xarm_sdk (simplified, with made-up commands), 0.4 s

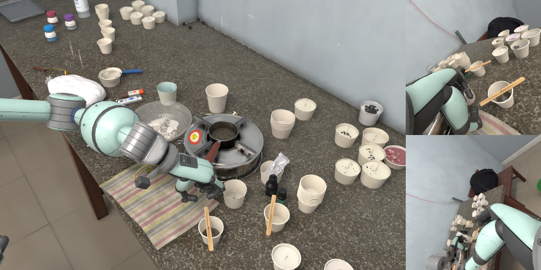R 445 -5 258, 25 97 -6, 90 -25 -36, 96, tips 15 -12 123, 21 106 124, 4 106 125, -13 107 122. L 646 282 66, 11 -1 -99, -97 -24 -10, 9, tips 18 -30 106, 18 -64 107, 6 -43 74, -10 -40 66. Camera 735 -222 743, -12 73 -68, 99 14 -3
right.set_servo_cartesian([445.4, -5.1, 258.1, -98.9, -68.4, -6.2])
right.set_gripper_position(850)
right.move_thumb(14.9, -12.0, 123.1)
right.move_index(21.1, 105.6, 124.2)
right.move_middle(3.9, 106.3, 125.3)
right.move_ring(-12.6, 106.7, 121.6)
left.set_servo_cartesian([646.2, 282.4, 66.3, -174.2, -2.2, -76.5])
left.set_gripper_position(81)
left.move_thumb(17.5, -29.6, 106.3)
left.move_index(17.6, -64.2, 107.5)
left.move_middle(6.3, -43.3, 74.3)
left.move_ring(-9.9, -40.1, 66.1)

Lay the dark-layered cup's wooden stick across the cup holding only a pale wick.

right.set_servo_cartesian([445.4, -5.3, 258.1, -98.8, -68.4, -6.4])
left.set_servo_cartesian([650.4, 285.5, 60.3, -174.2, -2.2, -75.9])
left.set_gripper_position(83)
left.move_thumb(17.6, -29.4, 106.4)
left.move_index(17.2, -64.3, 107.5)
left.move_middle(6.3, -43.3, 74.4)
left.move_ring(-9.7, -40.2, 66.8)
